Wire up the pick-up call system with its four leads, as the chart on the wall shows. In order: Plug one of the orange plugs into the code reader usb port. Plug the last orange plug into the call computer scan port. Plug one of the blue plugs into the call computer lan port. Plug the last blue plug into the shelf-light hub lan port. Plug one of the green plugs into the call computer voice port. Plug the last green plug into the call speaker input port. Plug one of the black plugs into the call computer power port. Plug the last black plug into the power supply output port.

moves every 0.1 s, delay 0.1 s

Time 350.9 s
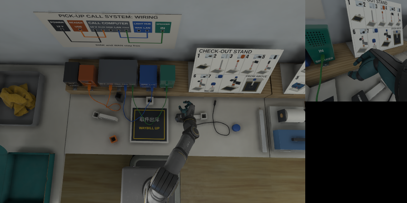C577 R547793309453575546569499572012t513522604i513557605m505536562e515707221

R532518479498475498500
R531517479498475498500
R531516478499475498500
R530516478499475498500
R530516478499475498500
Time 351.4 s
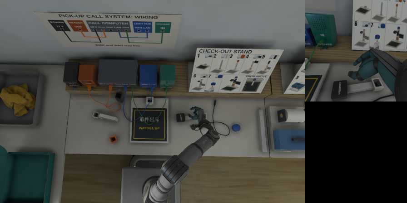C577 R559800300442577525540500592012t513522604i513557605m505536562e526715231

R529516478499475498500
R529516478499475498500
R528517479500475498500
R527519480500475498500
R522523484500476498500
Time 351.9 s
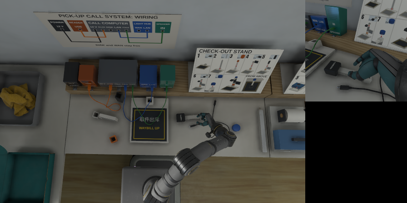C577 R571807291439579503505500600012t513522604i513557605m505536562e539727237

R515526489500478498500
R508522494500484498500
hold
hold
hold
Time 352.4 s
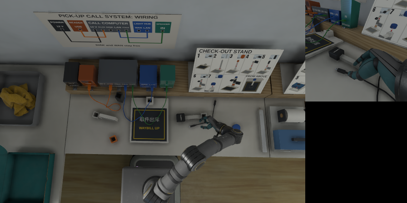C577 R576815286442581489481500598012t513522604i513557605m505536562e548740240

hold
hold
hold
R499499501
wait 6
R492508499
R484516498
R478523497
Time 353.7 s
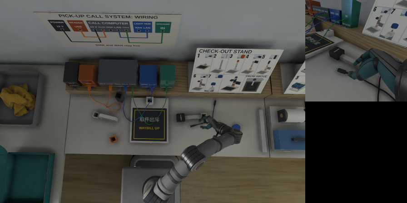C577 R575816286442581489481500598012t513522604i513557605m505536562e548739241

R478523497
R482520497
R487516498
R492511499
hold
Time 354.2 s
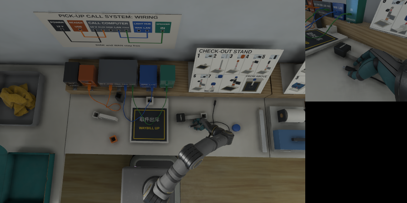C577 R567825285442581489481500598012t513522604i513557605m505536562e545739242

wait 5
R500501500t499500500
Ri499499500
hold
hold
Rt500504500i500494500
hold
R500501499t500504500i501493500
Rt500504500i501493499
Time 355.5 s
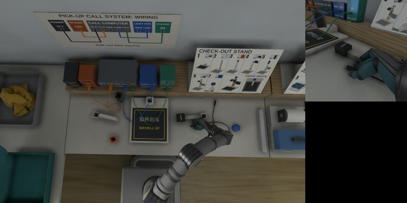C577 R567825285442581489481500598008t513525604i513554606m505536562e545740243

Rt500504500i501493499
Rt499504500i500494500
Rt499502499i500497499
Rt500508497i501491496m500500498
Rt501515494i503486493m500500497
